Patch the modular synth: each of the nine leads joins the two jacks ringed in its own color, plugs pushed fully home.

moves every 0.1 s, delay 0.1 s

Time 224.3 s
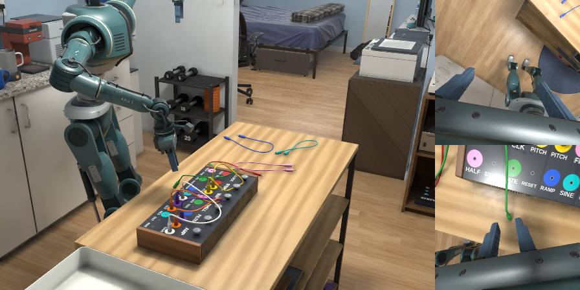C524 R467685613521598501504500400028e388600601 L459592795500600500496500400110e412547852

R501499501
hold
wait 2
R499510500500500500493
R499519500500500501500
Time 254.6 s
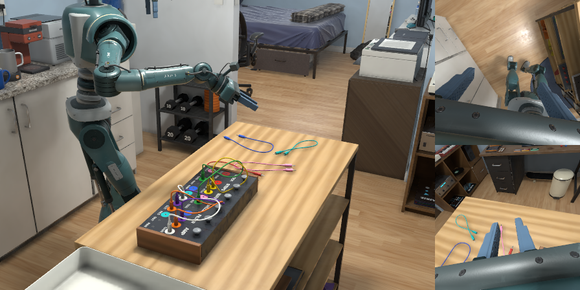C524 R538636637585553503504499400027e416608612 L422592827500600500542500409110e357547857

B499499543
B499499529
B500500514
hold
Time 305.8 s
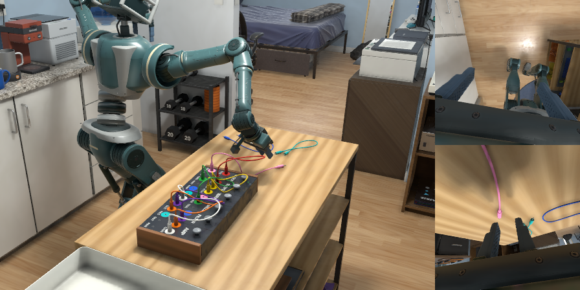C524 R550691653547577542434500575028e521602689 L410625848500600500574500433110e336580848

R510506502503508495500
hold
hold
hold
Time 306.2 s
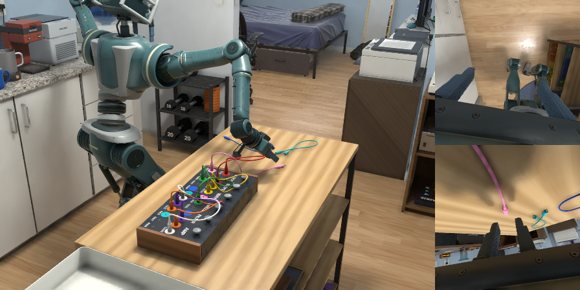C524 R555695654559571539445500584028e520602686 L410625848500600500574500433110e336580848

R505506502500502500500
R510511505500504500500
R513515507500505500500
R512516507500505500500
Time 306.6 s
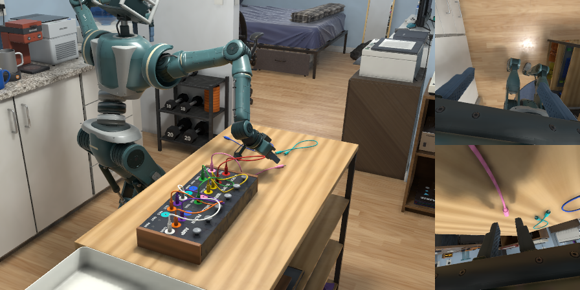C524 R557697655560571537448500585028e520603686 L410625848500600500574500433110e336580848

R509515504
R505513502499502500500
R503511501
R501508502
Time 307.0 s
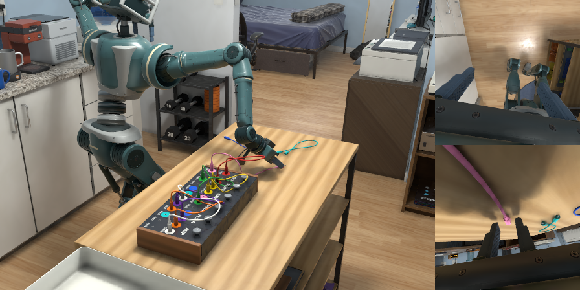C524 R561703657562571534452500588028e520605684 L410625848500600500574500433110e336580848

R500504500
R500502500
hold
R500502500500500501472
hold
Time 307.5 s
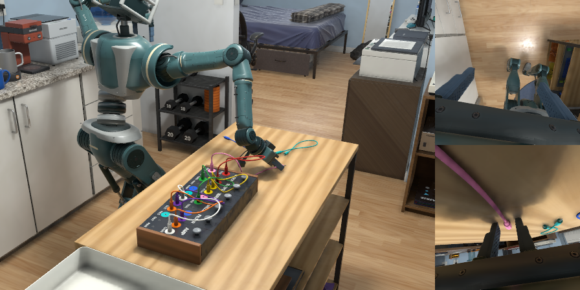C524 R561705657563571533452501588028e520606684 L410625848500600500574500433110e336580848

hold
hold
R500502502
hold
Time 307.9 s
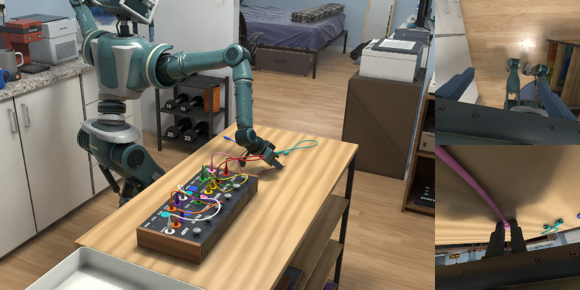C524 R562705657562571533453501588011e520606684 L410625848500600500574500433110e336580848

R500502502501499500500
hold
R500502501
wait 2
R499490500
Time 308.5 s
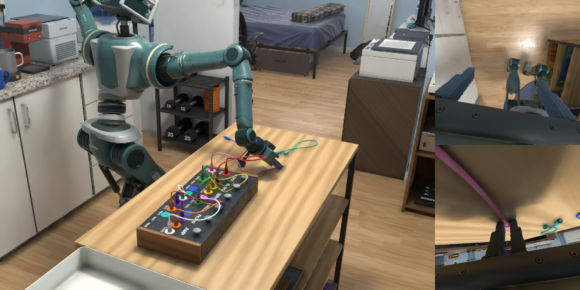C524 R562705657563570533452501588011e520606683 L410625848500600500574500433110e336580848

R498478498499498501500
R494469494498495502500e501484513
R487467490497490505500
R479467483494484509500
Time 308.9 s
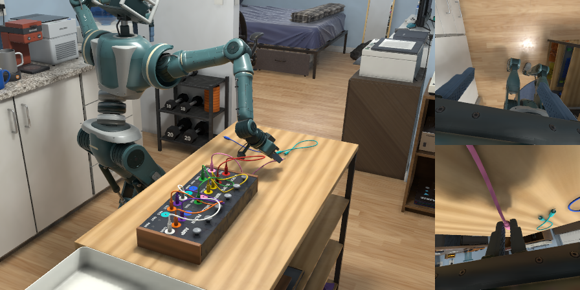C524 R559695655559573535448501585011e521602687 L410625848500600500574500433110e336580848

R472468477491479511500
R467469472488475512500
R464470469486473512500
R464470467485473512500
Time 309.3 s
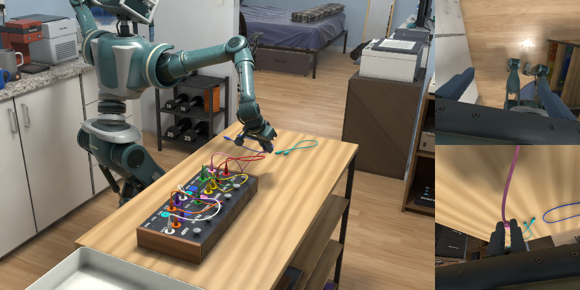C524 R547682645534586538423502564011e522600691 L410625848500600500574500433110e336580848

R464471466484473510500
R465476466483473508500e500501500
R465482466482473506500
R466489464481472504500
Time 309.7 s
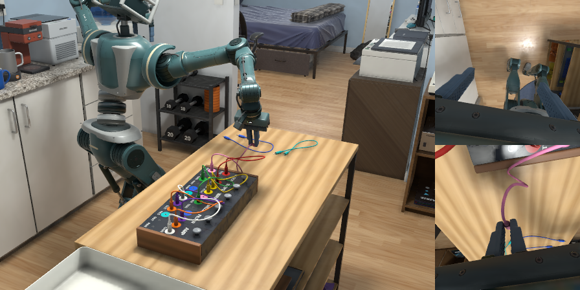C524 R532670631508597524404501529011e522602691 L410625848500600500574500433110e336580848

R467495464481472502500
R468499464481473501500
R469500463480473499500
R470500464480473496500e497496495
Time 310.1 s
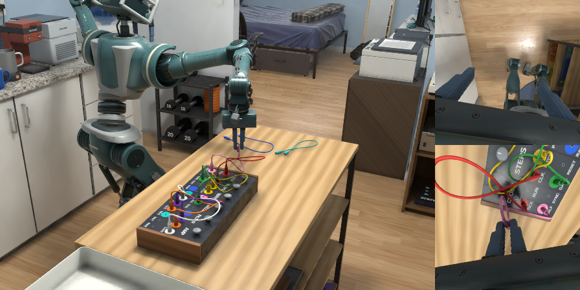C524 R518668615501600498401501488011e523603691 L410625848500600500574500433110e336580848

R471500465481472494500e494493490
R472499465482473493500e492497483
R473499465482473492500
R474498465483472490500
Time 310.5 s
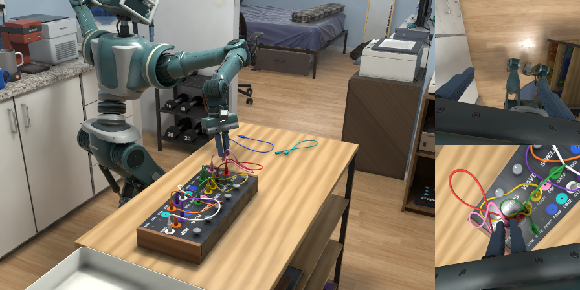C524 R506667600515595475413501450011e520602686 L410625848500600500574500433110e336580848

R474498467484472488500
R475498468486473486500
R476500470487474486500
R481507476490477488500
